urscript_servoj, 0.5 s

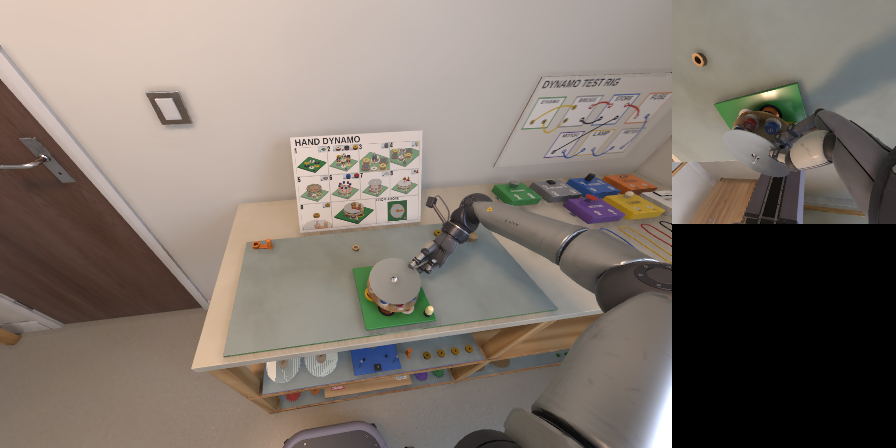R joints 122 61 37 79 151 88 -112, 433 -243 84, -39 91 -17, 0 -18 -98, 0, tips 13 33 104, 19 42 106, 5 44 105, -9 36 47. Torso joints 667. Base. Camera 132 -13 544, 72 -9 -69, -13 -99 0
servoj([2.1293, 1.0689, 0.6516, 1.3764, 2.6303, 1.5415, -1.9475])
rq_move(255)
set_thumb([0.013, 0.033, 0.104])
set_index([0.019, 0.042, 0.106])
set_middle([0.005, 0.044, 0.105])
set_ring([-0.009, 0.036, 0.047])
set_torso([0.667])
set_base([0.000, 0.000, 0.0000])

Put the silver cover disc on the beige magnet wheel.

servoj([2.0651, 1.0569, 0.6628, 1.3275, 2.6685, 1.5513, -2.0001])
rq_move(254)
set_thumb([0.014, 0.044, 0.100])
set_index([0.018, 0.037, 0.103])
set_middle([0.005, 0.040, 0.102])
set_base([0.000, 0.000, 0.0001])
